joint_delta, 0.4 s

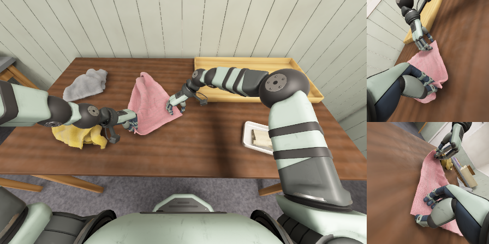R joints 110 5 40 67 -2 -50 -89, 540 34 14, -1 5 -100, -21 98 5, 34, tips 13 16 104, 18 62 105, 4 62 105, -11 62 102. L joints 159 21 -6 135 -10 3 -49, 421 203 56, -1 0 -100, -84 54 0, 0, tips 14 -32 105, 18 -43 106, 2 -41 105, -11 -38 102. Torso joints 602. Base. Head 0 55. Camera 125 1 524, 57 0 -82, 0 -100 0

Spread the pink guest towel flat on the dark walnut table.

R495493502496501502503487t500505500i500492500m499493500r500490500 L500500500499500499500500t504465480i497523488m503509494r500500501 B500500500
